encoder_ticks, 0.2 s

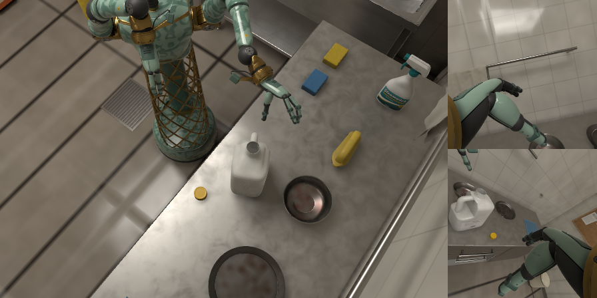R joints 153 -7 68 42 -55 -94 45, 395 12 1294, 0 0 -100, 100 0 0, 81, tips 13 -10 103, 18 89 104, 3 90 105. L joints 160 18 1 82 -101 -26 126, 561 340 1270, 76 0 -65, -42 -77 -48, 81, tips 13 10 103, 18 -89 104, 3 -90 105. Torso joints 718. Camera 994 134 2188, -37 4 -93, 13 99 -1
3790,1974,2822,2531,1425,983,2560,81,13,-10,103,18,89,104,3,90,105,3874,2252,2054,2978,899,1757,3483,81,13,10,103,18,-89,104,3,-90,105,718

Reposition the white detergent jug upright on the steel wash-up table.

3791,1974,2822,2532,1425,984,2561,81,13,-10,103,18,89,104,3,90,105,3834,2252,2160,2964,983,1600,3542,81,13,10,103,18,-89,104,3,-89,105,719
